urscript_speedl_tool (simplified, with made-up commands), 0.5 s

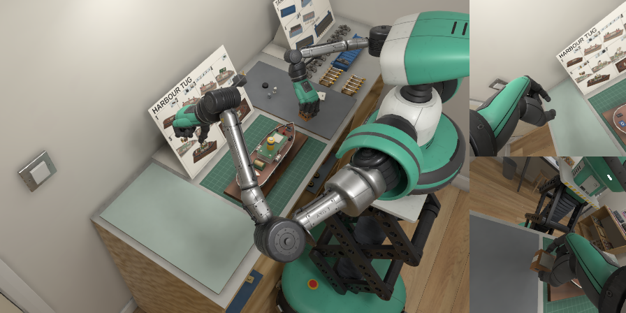R 278 1073 1107, 0 100 0, 55 0 -84, 23, tips 14 20 124, 18 72 125, 6 44 64, -10 41 58, -21 40 52. L -104 790 719, 1 100 0, 84 -1 -54, 9, tips 15 -30 124, 15 -64 125, 6 -43 74, -10 -40 66, -22 -39 59. Base. Camera 1155, 0 77 64, 100 0 0

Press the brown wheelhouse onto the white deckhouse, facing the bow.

right: speedl(in_tool([-0.066, 0.022, -0.055, 0.00, 0.00, 1.14]), a=5)
right: rq_move(232)
right: set_thumb([0.004, 0.000, 0.000])
right: set_index([0.000, 0.000, 0.000])
right: set_middle([0.000, 0.002, -0.003])
right: set_ring([0.001, 0.002, -0.002])
right: set_little([-0.001, 0.002, -0.001])
left: speedl(in_tool([0.000, 0.000, 0.000, 0.00, 0.00, 0.00]), a=5)
left: rq_move(230)
left: set_thumb([0.000, 0.000, 0.000])
left: set_index([0.000, 0.000, 0.000])
left: set_middle([0.000, 0.000, 0.000])
left: set_ring([0.000, 0.000, 0.000])
left: set_little([0.000, 0.000, 0.000])
set_base([0.000, 0.000, 0.000])
